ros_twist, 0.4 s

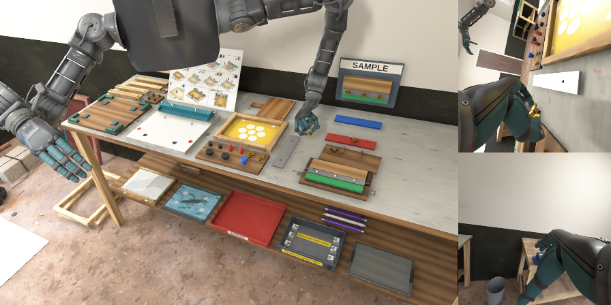R 630 -201 429, 9 51 -86, 84 43 34, 96, tips 15 -12 123, 21 106 124, 4 106 125, -13 107 122. L 168 485 67, 54 21 -82, -38 93 -1, 17, tips 17 -25 107, 17 -67 108, 6 -45 63, -10 -43 56. Base. Camera 1230 104 869, -79 3 -62, 11 99 -9

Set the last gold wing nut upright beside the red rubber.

right_twist: {linear: {x: 0.000, y: 0.000, z: 0.000}, angular: {x: 0.00, y: 0.00, z: 0.00}}
right_gripper: {position: 0.096}
right_thumb: {thumb_x: 0.000, thumb_y: 0.000, thumb_z: 0.000}
right_index: {index_x: 0.000, index_y: 0.000, index_z: 0.000}
right_middle: {middle_x: 0.000, middle_y: 0.000, middle_z: 0.000}
right_ring: {ring_x: 0.000, ring_y: 0.000, ring_z: 0.000}
left_twist: {linear: {x: 0.093, y: 0.090, z: 0.017}, angular: {x: 0.57, y: -0.44, z: 0.07}}
left_gripper: {position: 0.002}
left_thumb: {thumb_x: 0.000, thumb_y: 0.000, thumb_z: 0.000}
left_index: {index_x: 0.000, index_y: 0.000, index_z: 0.000}
left_middle: {middle_x: 0.000, middle_y: 0.000, middle_z: 0.000}
left_ring: {ring_x: 0.000, ring_y: 0.000, ring_z: 0.000}
cmd_vel: {linear: {x: 0.000, y: 0.000}, angular: {z: 0.000}}
